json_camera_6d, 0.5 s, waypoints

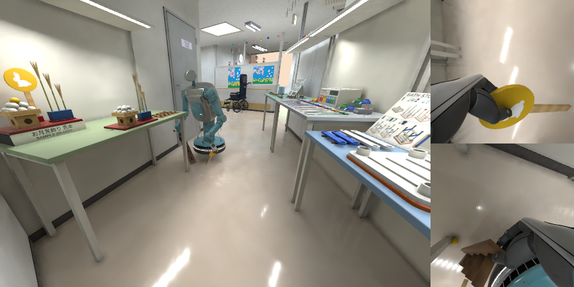R -425 -22 2089, 58 73 -36, -25 58 77, 7, tips 15 32 125, 22 53 125, 4 55 125. L -15 99 1818, 4 53 85, -58 -67 45, 4, tips 15 -35 124, 21 -53 126, 5 -54 125. Base. Camera 1036, -1 -93 -37
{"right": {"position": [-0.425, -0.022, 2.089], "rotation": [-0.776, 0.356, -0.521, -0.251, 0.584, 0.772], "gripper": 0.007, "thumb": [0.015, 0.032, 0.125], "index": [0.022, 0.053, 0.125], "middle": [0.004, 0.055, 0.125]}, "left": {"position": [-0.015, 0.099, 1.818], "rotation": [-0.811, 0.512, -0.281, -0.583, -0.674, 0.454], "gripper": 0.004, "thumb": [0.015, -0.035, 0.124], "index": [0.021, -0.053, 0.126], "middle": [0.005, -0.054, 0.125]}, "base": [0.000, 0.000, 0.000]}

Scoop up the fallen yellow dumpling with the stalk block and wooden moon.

{"right": {"position": [-0.445, -0.012, 2.088], "rotation": [-0.623, 0.404, -0.670, -0.317, 0.653, 0.688], "gripper": 0.000, "thumb": [0.020, 0.068, 0.108], "index": [0.019, 0.034, 0.116], "middle": [0.004, 0.046, 0.121]}, "left": {"position": [-0.004, 0.107, 1.837], "rotation": [-0.706, 0.587, -0.396, -0.695, -0.683, 0.225], "gripper": 0.000, "thumb": [0.016, -0.050, 0.119], "index": [0.020, -0.043, 0.122], "middle": [0.004, -0.049, 0.123]}, "base": [0.000, 0.000, 0.000]}
